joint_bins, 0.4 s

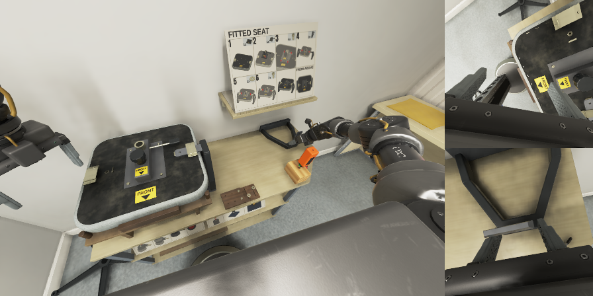R joints 69 54 -116 46 -17 17 -83, 616 -627 62, 49 5 -87, 10 -100 0, 65. L joints 146 37 -129 130 -72 38 -135, 379 313 452, -11 13 -99, 81 -56 -17, 110. Torso joints 810. Base. Head -15 50. Camera 126 -20 751, 62 -17 -77, -26 -97 0

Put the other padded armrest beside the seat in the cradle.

120 118 129 108 132 137 129 150 128 128 128 128 128 128 128 255 128 128 128 128 128 128
